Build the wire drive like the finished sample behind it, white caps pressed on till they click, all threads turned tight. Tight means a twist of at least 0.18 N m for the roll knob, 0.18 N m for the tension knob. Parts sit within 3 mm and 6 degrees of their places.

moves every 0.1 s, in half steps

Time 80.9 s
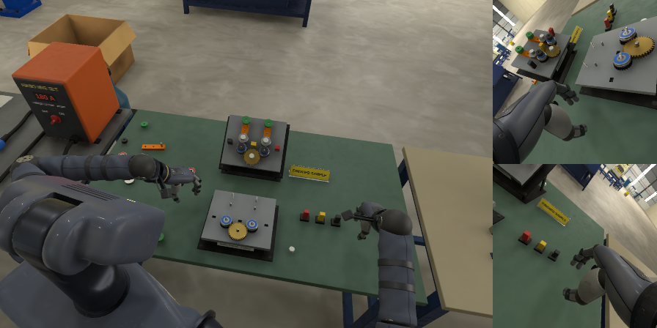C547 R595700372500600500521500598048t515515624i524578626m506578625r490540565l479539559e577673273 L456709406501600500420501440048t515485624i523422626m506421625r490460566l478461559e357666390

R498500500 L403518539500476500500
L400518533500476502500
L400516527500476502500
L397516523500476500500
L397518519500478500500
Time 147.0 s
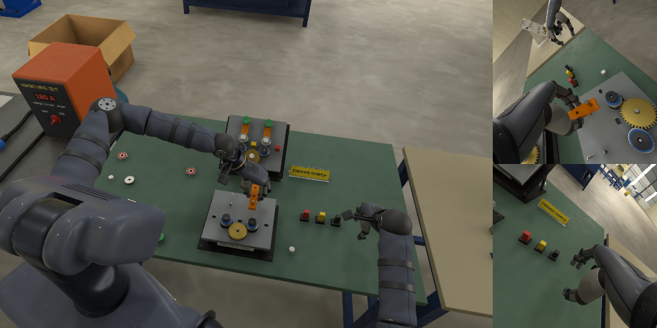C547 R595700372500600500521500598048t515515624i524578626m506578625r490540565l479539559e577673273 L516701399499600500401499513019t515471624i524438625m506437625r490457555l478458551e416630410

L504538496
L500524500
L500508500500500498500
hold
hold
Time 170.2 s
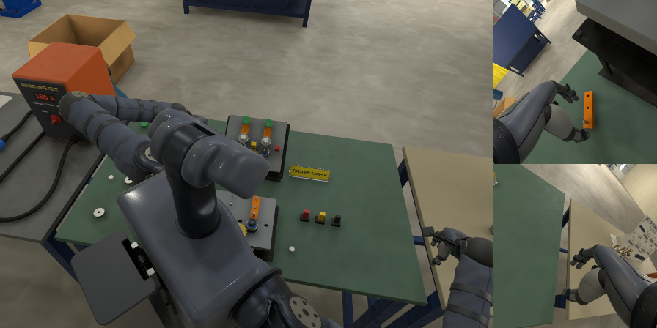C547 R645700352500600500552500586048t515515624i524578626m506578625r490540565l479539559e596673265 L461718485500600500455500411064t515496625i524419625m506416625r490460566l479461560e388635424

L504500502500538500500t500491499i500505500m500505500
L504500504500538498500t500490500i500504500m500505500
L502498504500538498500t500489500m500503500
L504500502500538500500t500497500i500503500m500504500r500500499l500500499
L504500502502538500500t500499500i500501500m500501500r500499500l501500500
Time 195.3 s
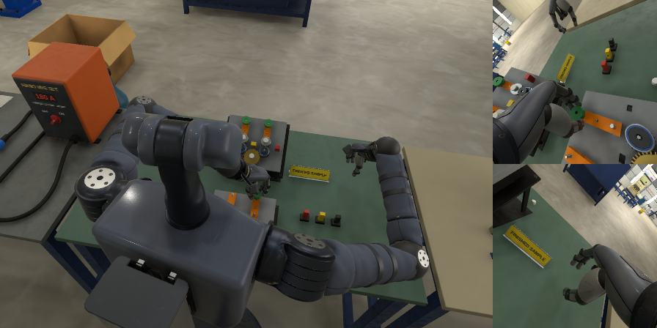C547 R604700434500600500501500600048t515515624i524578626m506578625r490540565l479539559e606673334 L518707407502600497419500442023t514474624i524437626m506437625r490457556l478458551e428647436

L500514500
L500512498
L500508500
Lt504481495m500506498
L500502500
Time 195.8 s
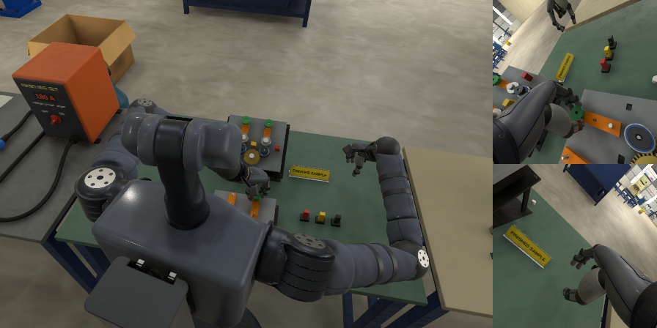C547 R604700434500600500501500600048t515515624i524578626m506578625r490540565l479539559e606673334 L518709407502600497419500442023t514475624i524437626m506437624r490457556l478458551e428649436

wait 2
Lt502490498i499506498m500503499
Lt499500500i500501500m500501500
Lt500501500i500499500m500498500
Lt500502500i500497500m500497500
Lt500503500i500496500m500496500
Lt501507500i500489500m500492501r500501502l500501501
Lt501514500i499482500m500484501r500504504l500500503
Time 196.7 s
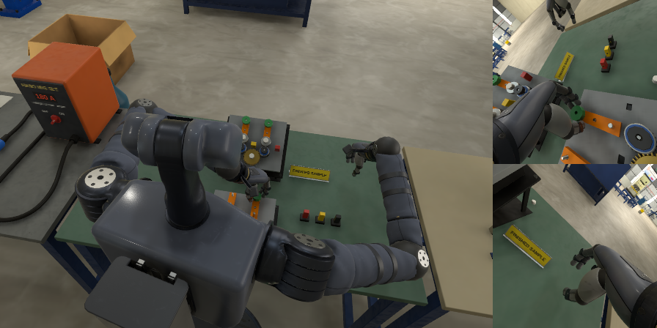C547 R604700434500600500501500600048t515515624i524578626m506578625r490540565l479539559e606673334 L518710407502600497419500442034t514480624i525431626m506431625r490457556l478458551e428649436

Lm500485500r500501505l500501503
Lt500507500m501490500r500501503l501502506
Lr500499504
Lr500500504l500500503
Lm500499500l500500502
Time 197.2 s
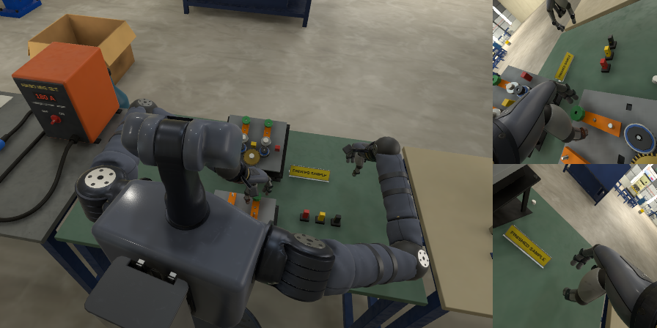C547 R604700434500600500501500600048t515515624i524578626m506578625r490540565l479539559e606673334 L518710407502600497419500442060t515491624i524416626m506416625r490459562l479461558e428649436

L505498516r500500502
L517498541504500504500
L528498554506500504500r500501501
L535498544r500501501e522486500
L542498523t501496500
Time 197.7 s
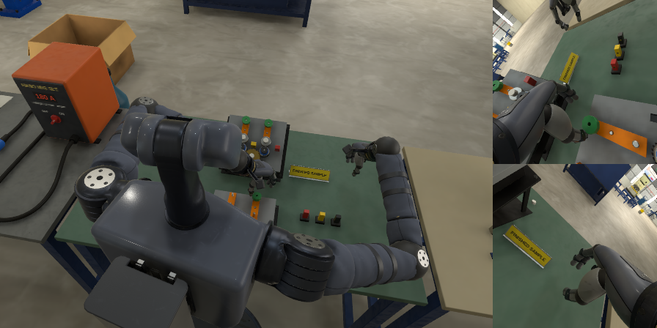C547 R604700434500600500501500600048t515515624i524578626m506578625r490540565l479539559e606673334 L522709415500600500419500442064t513495624i524416626m506416625r490459565l478461559e431647436

L548500497
L538500471t505494501
L517500451t507496501
L488502449500498500500t508500501
L465502462t506505500
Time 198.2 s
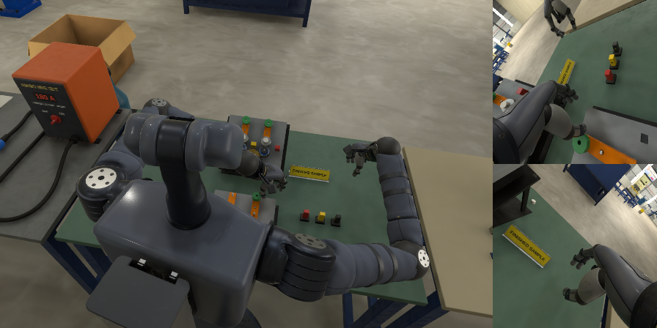C547 R605700434500600500501500600048t515515624i524578626m506578625r490540565l479539559e606673334 L530709410500600500419500442053t516483625i524416626m506416625r490460566l478461559e439648435

L453504487t502507500
L455504511t498508500e456492505
L468504530t495507500
L485502543t493505500
L507502544t492499499
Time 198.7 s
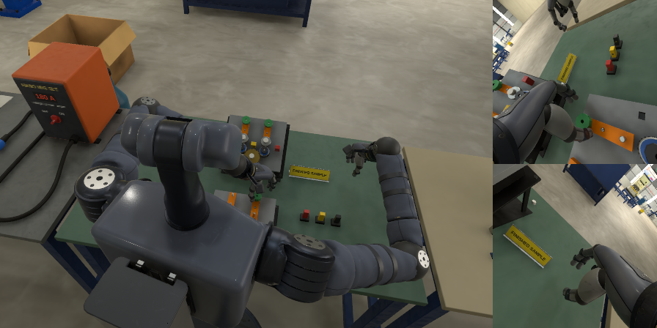C547 R604699434500600500501500600048t515515624i524578626m506578625r490540565l479539559e606673334 L521709412500600500419500441068t521498624i524416626m506416625r490460566l478461559e431647436

L531502536t491494500
L545500513t494490500
L547500483t499490500
L531500462t503491500
L502502448t507495501e528502496
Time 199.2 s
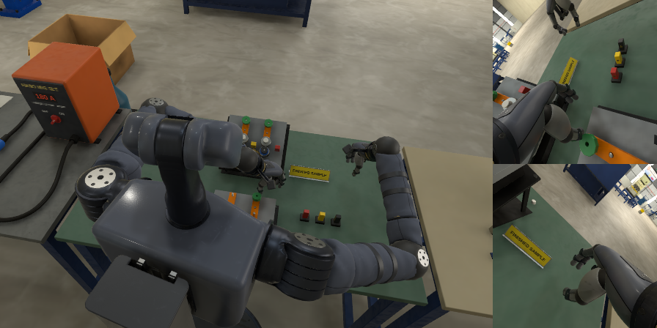C547 R604700435500600500501500600048t515515624i524578626m506578625r490540565l479539559e606673334 L530709414500600500419500442055t508486623i524416626m506416625r490460566l478461559e438648435

L475502454t508501501
L456504473t507507501
L452504499t503511501
L458504523t497513500
L475504538t492511500
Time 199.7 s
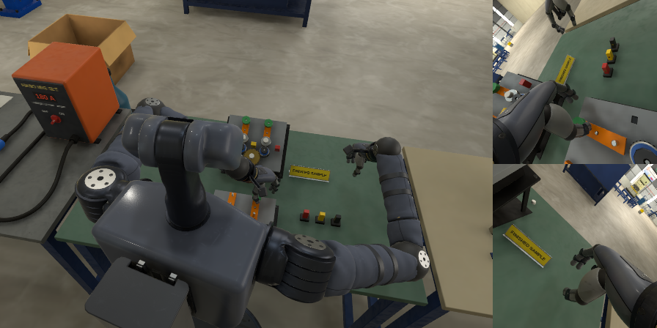C547 R604699434500600500501500600048t515515624i524578626m506578625r490540565l479539559e606673334 L523709409501600500419500441059t525490624i524416626m506416625r490460566l478461559e433647436

L495504546t491505500
L519502541t490498500
L540500523t492493500
L546500499t496491500e544498497
L540500471t501491500e546498497
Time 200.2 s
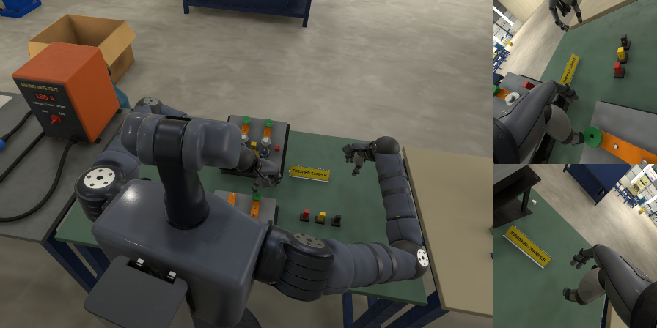C547 R604700435500600500501500600048t515515624i524578626m506578625r490540565l479539559e606673334 L527710417500600500419500441065t507496623i524416626m506416625r490460566l478461559e435647436

L519500453t506492501
L488500449t509498501
L465502462t510504501
L453506485t506510501
L453506509t501513501
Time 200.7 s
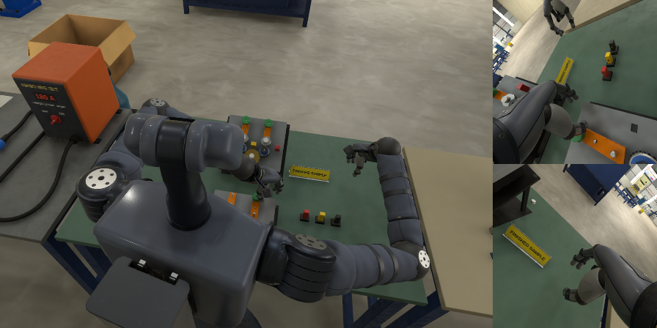C547 R605700434500600500501500600048t515515624i524578626m506578625r490540565l479539559e606673334 L526709408501600500419500442051t521482624i524416626m506416625r490460566l478461559e437648436

L462504531t496513501
L483504543t492510500e472486502
L509504545t491502500e494490500
L530502532t491496500e516498499
L545500511t493491500e536502497
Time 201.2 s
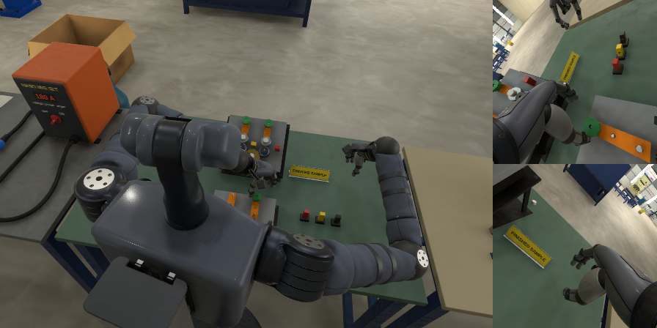C547 R604699435500600500501500600048t515515624i524578626m506578625r490540565l479539559e606673334 L524710416500600500419500441071t513501624i524416626m506416625r490460566l478461559e432646436

L545500487t499489500e544500497
L531500460t505489501e544506495
L504500448t509493501
L476502450t510500501
L454504469t508507501
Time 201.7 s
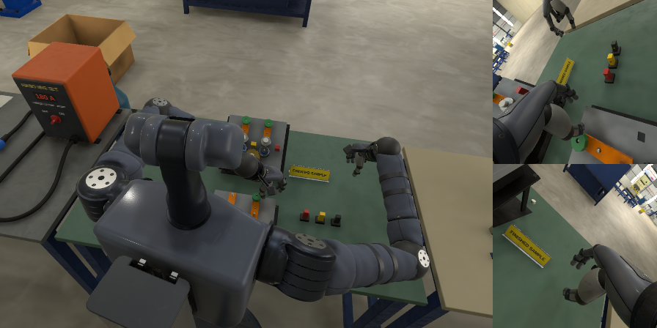C547 R605700435500600500501500600048t515515624i524578626m506578625r490540565l479539559e606673334 L530710410500600500419500442050t512481624i524416626m506416625r490460566l478461559e439647435

L439504492t503511501
L448504506t498511500
L472504506t495509500
Lt496504500
Lt497500500
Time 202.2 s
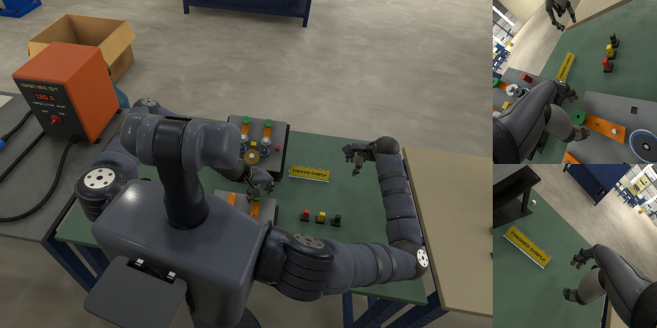C547 R604700435500600500501500600048t515515624i524578626m506578625r490540565l479539559e606673334 L520710409501600500419500441062t517493624i524416626m506416625r490460566l478461559e431648436

Lt498498500
Lt499497500
hold
L496500502t500499500
hold
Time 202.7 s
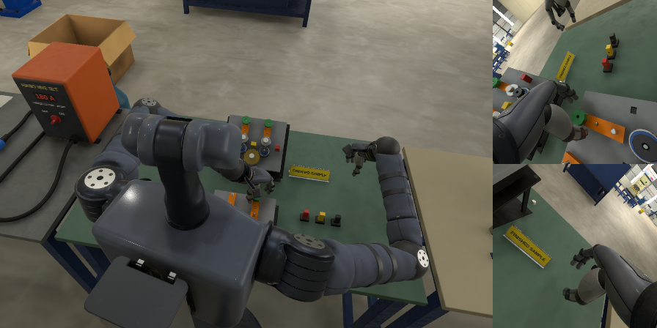C547 R604700435500600500501500600048t515515624i524578626m506578625r490540565l479539559e606673334 L520710408500600500419500441060t515491624i524416626m506416625r490460566l478461559e431648436

hold
hold
L504498522
L509500541e492488501
L519500543e498484502
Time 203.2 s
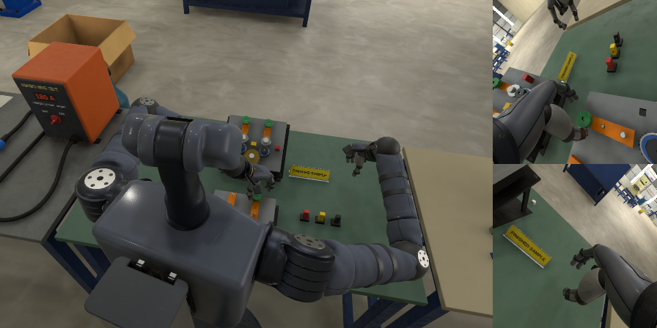C547 R604700434500600500501500600048t515515624i524578626m506578625r490540565l479539559e606673334 L520710413500600500419500441062t515493624i524416626m506416625r490460566l478461559e430647436

L530500532e514490501
L543498513t501495500e536500497
L548498493t502494500
L536500467
L512500449t507498501
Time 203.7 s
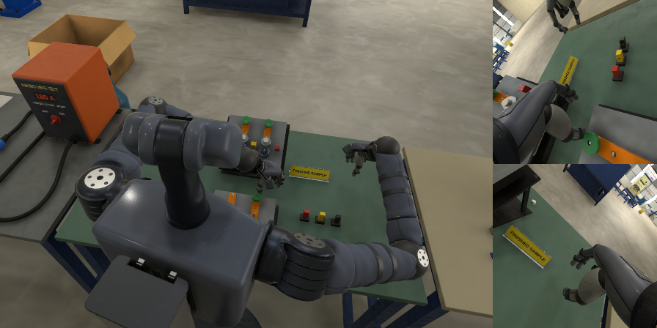C547 R604700435500600500501500600048t515515624i524578626m506578625r490540565l479539559e606673334 L530710415500600500419500441056t511487624i524416626m506416625r490460566l478461559e438647436

L484500449
L461502461t507507501
L438504478t502509500
L429504489t498510500e442496506
L452502497t496506500
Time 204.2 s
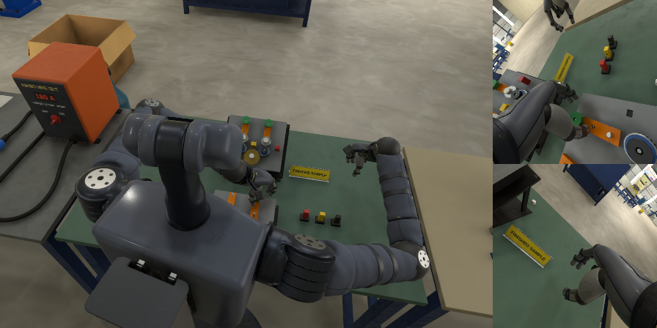C547 R604700434500600500501500600048t515515624i524578626m506578625r490540565l479539559e606673334 L521710407500600500419500441058t520489625i524416626m506416625r490460566l478461559e432648436

Lt496501500
L500500498
Lt498498500
L500498500500496500500t499497500i500503500m500504500
L498498500500474500500t500496500i500504500m500505500
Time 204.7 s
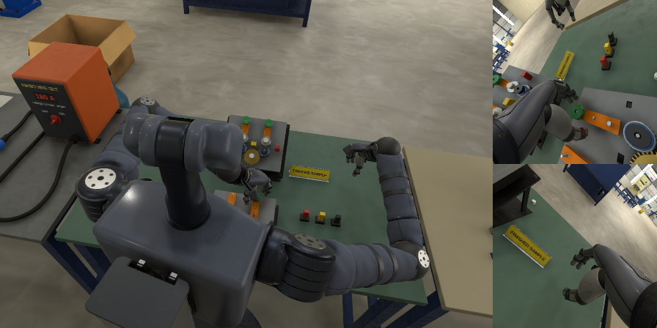C547 R604700434500600500501500600048t515515624i524578626m506578625r490540565l479539559e606673334 L517710407500600500420500440059t515491625i524417626m506416625r490460566l478461559e430647436

L500500500500450500500t500496500m500505500
L502500498500440500500t500496500i500505500m500505500e558524492
L502500498500442502500t500496500
L500500500500462502500t500496500
Lt500498499i500502499m500502499
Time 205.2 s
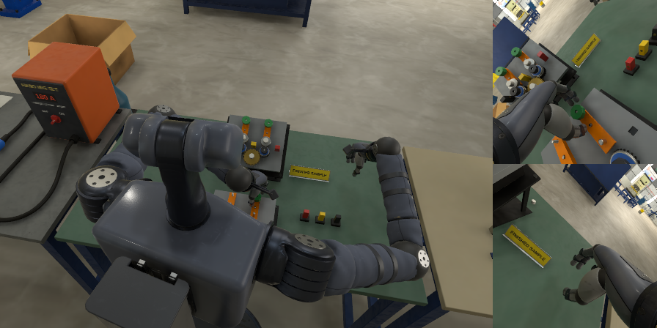C547 R604700434500600500501500600048t515515624i524578626m506578625r490540565l479539559e606673334 L517710407500600500453500412046t515485625i524423626m506424625r490460566l478461559e442653434

Lt500493499i500504499m500504499r500500499l501500499
Lt500499500i500500499m500499500r500500501l501500500
Li500499500r500500501
hold
L502500500
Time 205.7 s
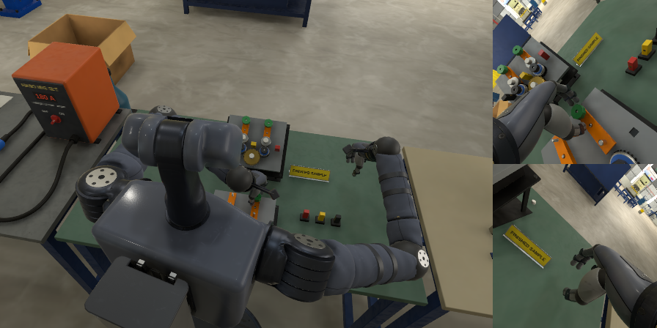C547 R604700434500600500501500600048t515515624i524578626m506578625r490540565l479539559e606673334 L517710407500600500454500411044t515482624i524424625m506423625r490460566l479461559e442653434

L502500500
hold
hold
Lt500495500i500504500m500505500
hold
Lt500495500i500504500m500505500
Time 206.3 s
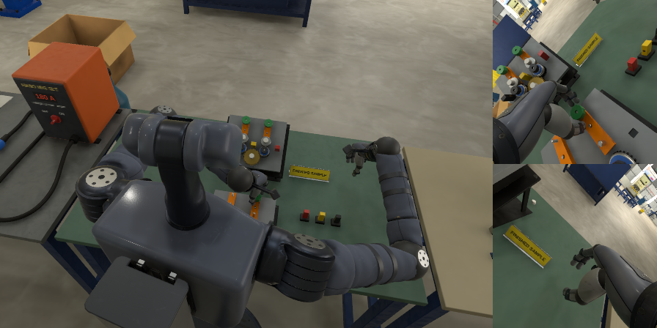C547 R604700434500600500501500600048t515515624i524578626m506578625r490540565l479539559e606673334 L517710407500600500454500411037t515479624i524427625m506427625r490460566l479461559e443653434

Lt500496500i500504500m500505500
Lt500496500i500504500m500505500
Lt500496500i500504500m500505500
Lt500498500i500504500m500505500
Lt500501500i500504500m500505500
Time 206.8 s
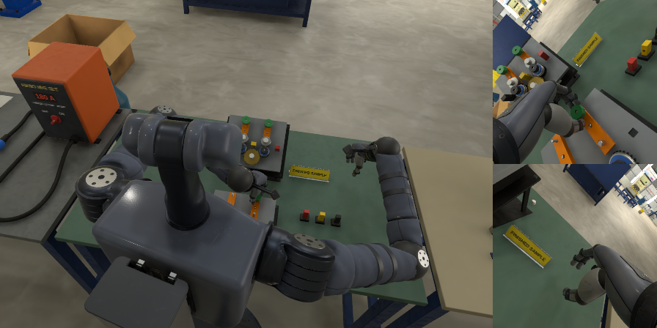C547 R604700434500600500501500600048t515515624i524578626m506578625r490540565l479539559e606673334 L517710407500600500454500411027t515475625i524432625m506433625r490460566l479461559e443653434

L500500500i500504501m500500499
Lt500491498i500502499m500503498r500500499
L500500498t502478494i499506498m500508497r500500497l500500498
Lt503469490i498511496m499513495
Lt502477493i498509497m499511496r500500497l500500497
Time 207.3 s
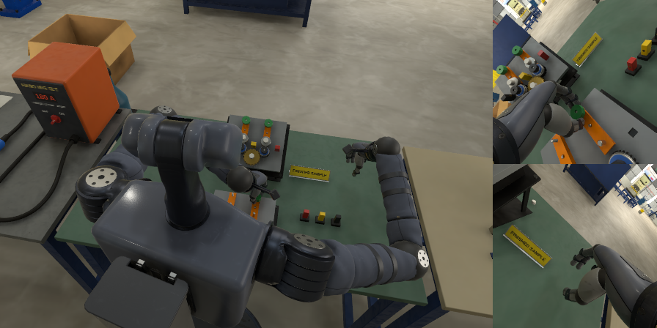C547 R604700434500600500501500600048t515515624i524578626m506578625r490540565l479539559e606673334 L517711407500600500454500411024t515473624i524434625m507435625r490460565l479460558e443653434

Li498510497m499512496r500500497
Li499510497r500500497l501500498
Lr500500497l501499498
hold
Lr500500497l500500498
hold
